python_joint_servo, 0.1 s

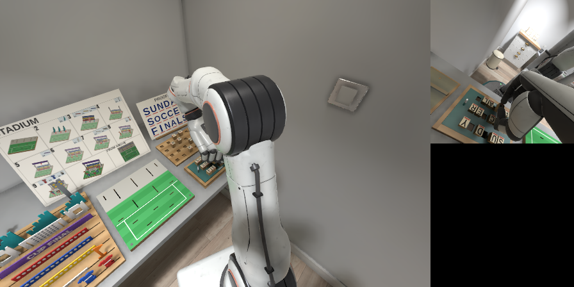R joints -1 18 99 -54 121 120, 476 -61 65, 0 0 -100, -93 -37 0, 3, tips 25 49 155, 25 83 157, 9 64 89, -14 60 79, -31 59 72. Torso joints 370. Camera 17 125 637, 66 -27 -70, -38 -92 0
arm.servo_j([-0.014, 0.321, 1.725, -0.940, 2.110, 2.092])
arm.gripper.move(0.003)
arm.move_thumb(0.025, 0.049, 0.155)
arm.move_index(0.025, 0.083, 0.157)
arm.move_middle(0.009, 0.064, 0.089)
arm.move_ring(-0.014, 0.060, 0.079)
arm.move_little(-0.031, 0.059, 0.072)
torso.move(0.370)

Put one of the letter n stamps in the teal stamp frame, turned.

arm.servo_j([-0.006, 0.310, 1.755, -0.926, 2.078, 2.107])
arm.gripper.move(0.000)
arm.move_thumb(0.025, 0.056, 0.152)
arm.move_index(0.027, 0.077, 0.154)
arm.move_ring(-0.015, 0.059, 0.080)
arm.move_little(-0.030, 0.059, 0.072)
